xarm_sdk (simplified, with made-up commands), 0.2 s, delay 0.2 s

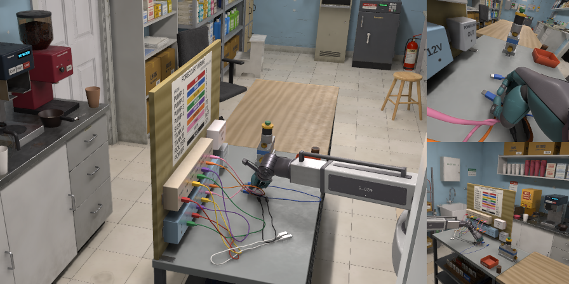R 683 -301 26, 42 -1 -91, -9 -100 -3, 0, tips 18 39 104, 20 57 104, 6 37 87, -9 32 78, -19 32 71. Base. Camera 354 1509 1028, 24 -89 -40, -96 -27 2
arm.set_servo_cartesian([683.2, -301.3, 26.4, -178.4, -25.1, -5.6])
arm.set_gripper_position(0)
arm.move_thumb(17.9, 38.8, 104.2)
arm.move_index(19.6, 56.5, 103.6)
arm.move_middle(6.3, 36.6, 86.8)
arm.move_ring(-8.6, 31.6, 78.1)
arm.move_little(-18.5, 32.0, 70.6)
base.move(0.0, 0.0, 0.0)

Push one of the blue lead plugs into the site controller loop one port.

arm.set_servo_cartesian([682.5, -298.7, 25.2, -178.3, -24.9, -5.6])
arm.set_gripper_position(3)
arm.move_thumb(16.9, 38.9, 103.2)
arm.move_index(19.1, 55.8, 103.0)
arm.move_middle(5.5, 36.2, 86.8)
arm.move_ring(-8.5, 30.8, 77.5)
arm.move_little(-18.1, 32.3, 71.2)
